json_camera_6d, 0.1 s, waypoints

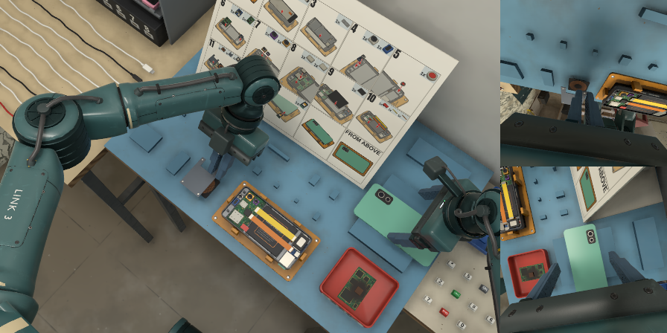R 280 86 807, -27 12 96, 63 -73 27, 90. L -60 5 858, -33 66 68, 77 60 -21, 8. Base. Camera 861, 1 -34 -94
{"right": {"position": [0.280, 0.086, 0.807], "rotation": [-0.728, -0.675, -0.122, 0.631, -0.729, 0.266], "gripper": 0.090}, "left": {"position": [-0.060, 0.005, 0.858], "rotation": [0.544, -0.453, 0.706, 0.772, 0.600, -0.210], "gripper": 0.008}, "base": [0.000, 0.000, 0.000]}

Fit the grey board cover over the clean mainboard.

{"right": {"position": [0.279, 0.086, 0.807], "rotation": [-0.725, -0.678, -0.124, 0.633, -0.726, 0.270], "gripper": 0.090}, "left": {"position": [-0.005, 0.043, 0.845], "rotation": [0.554, -0.445, 0.704, 0.765, 0.605, -0.219], "gripper": 0.005}, "base": [0.000, 0.000, -0.001]}
